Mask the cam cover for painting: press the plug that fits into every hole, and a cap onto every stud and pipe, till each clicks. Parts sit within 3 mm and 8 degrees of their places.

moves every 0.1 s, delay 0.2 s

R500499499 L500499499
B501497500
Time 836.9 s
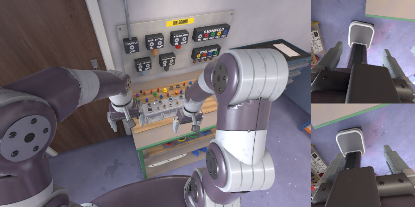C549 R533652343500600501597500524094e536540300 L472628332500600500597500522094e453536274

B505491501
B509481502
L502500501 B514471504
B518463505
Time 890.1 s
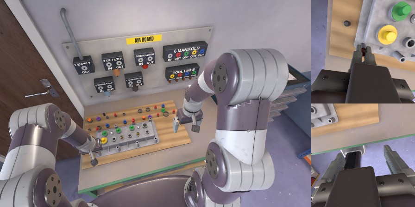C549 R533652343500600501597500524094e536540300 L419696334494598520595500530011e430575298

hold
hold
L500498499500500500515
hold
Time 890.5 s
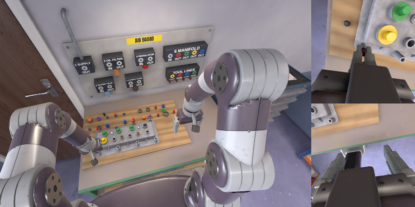C549 R533652343500600501597500524094e536539300 L419696334494598520595500530011e430575299

hold
hold
L500498499
L499488500499501500500
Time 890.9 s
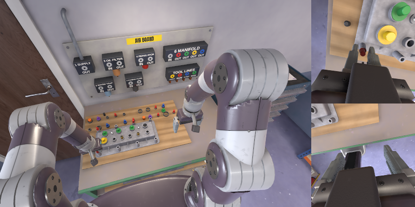C549 R533652343500600501597500524094e536540300 L419696334494598520595500530026e430574299

L496479502498501499500
L487482507496499499500
Re500500499 L478490512494497498500e479489527
Re500500498 L473497514493497498500e479499520
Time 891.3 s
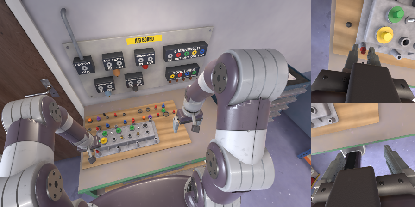C549 R533652343500600501597500524094e536540300 L418692335494598519596500529026e429570301

L472509514492498498500
L474524512491499497500
L482529508492500497500
L492525504495501498500
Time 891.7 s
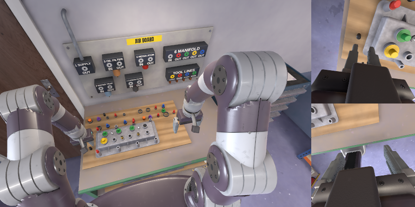C549 R533653343500600501597500524094e536540300 L407693341498600507594500533026e420570309

L498515501498502500500
hold
hold
L501499499
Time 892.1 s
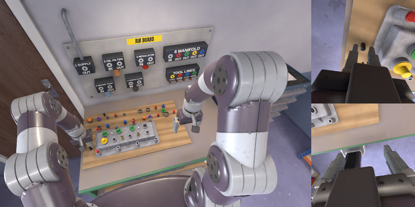C549 R533652343500600501597500524094e537540299 L403702343500600500595500531026e416581314

hold
hold
hold
L501499500
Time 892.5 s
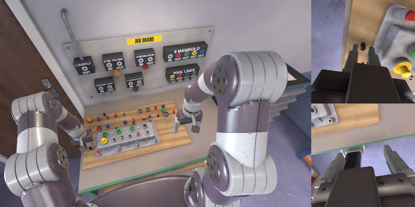C549 R533652343500600501597500524094e536540300 L403702343500600500595500531026e416581314

hold
hold
L500505499
L500510499
L500511498
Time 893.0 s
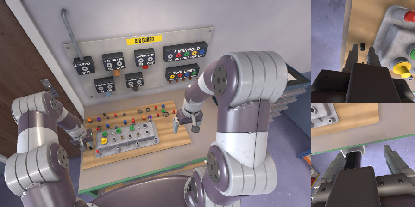C549 R533652343500600501597500524094e536540300 L403702343500600500595500531026e416581314

L500509499
L500505499
hold
hold
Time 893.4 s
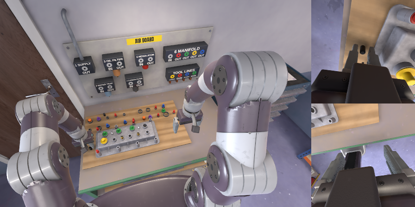C549 R533652343500600501597500524094e537540300 L403706343500600500595500531026e415585315

L500499499500500500475
hold
hold
hold
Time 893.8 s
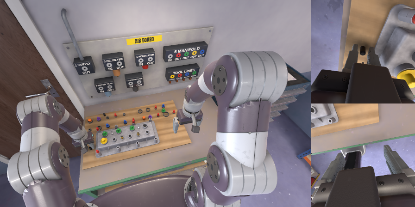C549 R533652343500600501597500524094e536540300 L403707343500600500595500531014e415586316

L501498499
L501489499500499500500
L502477500500498500500
L506463503
L513455507
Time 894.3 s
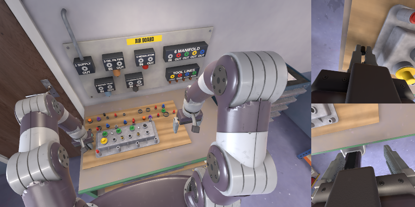C549 R533653343500600501597500524094e537540300 L403704343500600500595500532013e415584315

L524457514499501500500
L534466520499504500500
L541478524500506499500
L543487527500507499500
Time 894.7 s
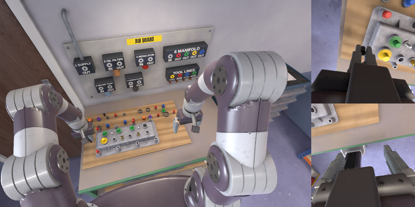C549 R533652343500600501597500524094e536540300 L410687347499600500595501532013e422571312

L544495527500507499500
L541501525500506499500
L529506517501504499500
L516509509
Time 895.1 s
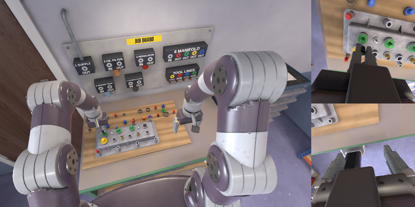C549 R533653343500600501597500524094e536540300 L428683358500600500597500523013e433570315

L506507503
L502503500500500500500
hold
hold
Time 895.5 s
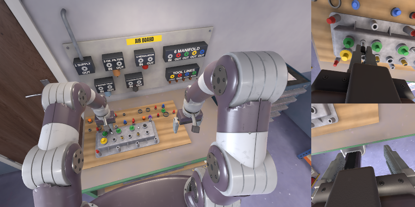C549 R533653343500600501597500524094e536540299 L434686362500600500598500521013e438574318

L500502499
L500505499
L500508499
L500509499
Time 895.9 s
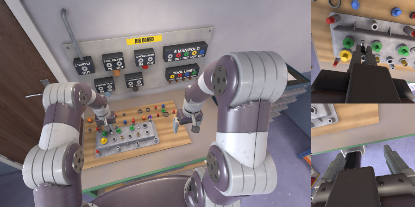C549 R533653343500600501597500524094e536540300 L434687362500600500598500521013e438574318

L500511499
L500515499
L500517499
L500515499
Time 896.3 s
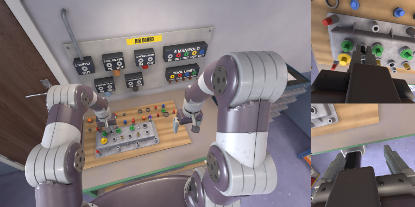C549 R533652343500600501597500524094e536540300 L434691362500600500598500521013e438577320

L500512499
hold
L500512499
hold
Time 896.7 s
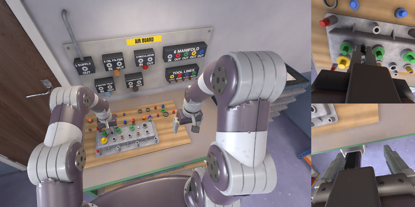C549 R533653344500600501597500524094e536541302 L434693363500600501598500521013e437580322

L500510499
L500504499
L500499499
L500497499
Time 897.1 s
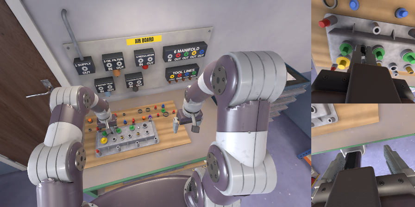C549 R533652344500600501597500524094e536540301 L434694363500600500598500521013e437580322

hold
hold
hold
hold
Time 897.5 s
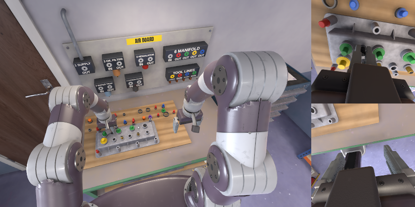C549 R533652343500600501597500524094e536540299 L434693362500600500598500521013e438579320

hold
L500497499500500500510
L500497499500500500509
hold
hold
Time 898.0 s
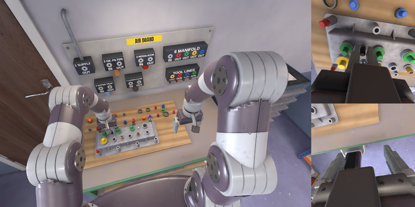C549 R533652343500600501597500524094e536540299 L434693362500600501598500521023e438579320

L500495499
L500487500
L494483508501500500503
L484487521502500500500
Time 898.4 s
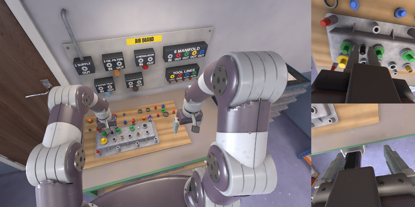C549 R533653343500600501597500524094e536540299 L434692362500600500598500521022e438579320

L477496532502499501500
L473505537503499501500
L476515533503500501500
L482525525503502501500
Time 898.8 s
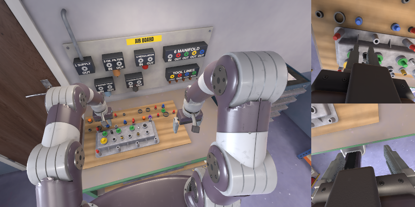C549 R533652343500600501597500524094e536540300 L427688372499600502598500521022e435580321

L490527515503502501500
L495521506503501500500
L499513501502501500500
L500506498
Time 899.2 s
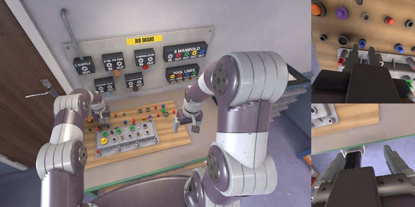C549 R533652343500600501597500524094e536540299 L421698381499600505598500519025e431594325

hold
L500499499
hold
hold
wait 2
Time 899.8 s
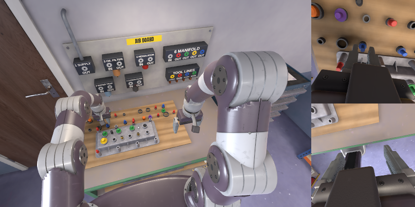C549 R533652343500600501597500524094e536540299 L421700381499600507598500519025e431596326

L500499498
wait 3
L501505499
L501512498
L500514498
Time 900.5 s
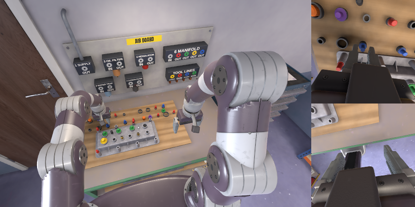C549 R533652343500600501597500524094e536540299 L421700381499600507598500519025e431596326

L500512498
L500506499
L500502499
hold
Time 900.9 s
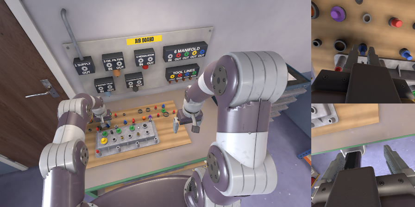C549 R533653343500600501597500524094e536540299 L421705381499600507598500519025e430600326

L500499499500500500475
hold
hold
hold
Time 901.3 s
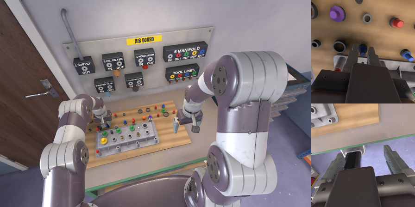C549 R533652343500600501597500524094e536540299 L421706381499600507598500519020e430601327

L500497499
L500488499
L501477498501499500500
L504464493
